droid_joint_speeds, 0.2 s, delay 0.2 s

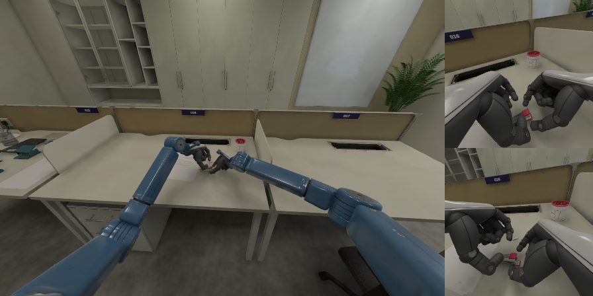R joints 63 23 -76 85 -145 44 -86, 876 111 40, 9 65 -75, 99 -14 0, 28, tips 21 32 177, 22 100 178, 9 61 106, -14 57 94, -30 55 85. L joints 41 19 -19 84 44 -75 23, 885 142 62, -5 -46 -89, -99 11 0, 28, tips 24 -33 154, 24 -101 156, 9 -62 105, -14 -57 94, -30 -55 84. Torso joints 270. Camera 149 7 655, 84 5 -53, 6 -100 0

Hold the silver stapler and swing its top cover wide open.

[-0.04, -0.02, 0.00, -0.01, -0.08, 0.01, 0.06, 0.80, 0.000, 0.000, 0.000, 0.000, 0.000, 0.000, 0.000, 0.000, 0.000, 0.000, 0.000, 0.000, 0.000, 0.000, 0.000, 0.00, 0.00, 0.00, 0.00, 0.00, 0.00, 0.00, 0.80, 0.000, 0.000, 0.000, 0.000, 0.000, 0.000, 0.000, 0.000, 0.000, 0.000, 0.000, 0.000, 0.000, 0.000, 0.000, 0.000]
